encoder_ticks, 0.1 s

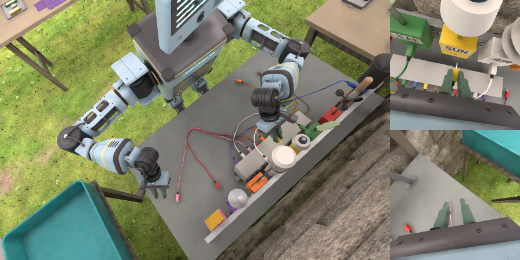R joints 115 86 -91 128 60 -84 82, 443 -468 138, 38 -31 -87, -63 -78 0, 26. L joints 107 17 -72 97 53 -99 71, 584 45 186, 50 1 -87, 1 -100 -1, 13. Torso joints 414. Base. Camera 681 -303 972, -40 14 -90, 61 78 -16
3361,3032,1013,3499,2728,1089,2977,26,3262,2246,1233,3151,2653,927,2854,13,414,0,0,2048

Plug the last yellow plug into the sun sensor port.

3361,3031,1013,3499,2728,1089,2977,26,3260,2253,1235,3144,2653,934,2842,0,414,0,0,2048
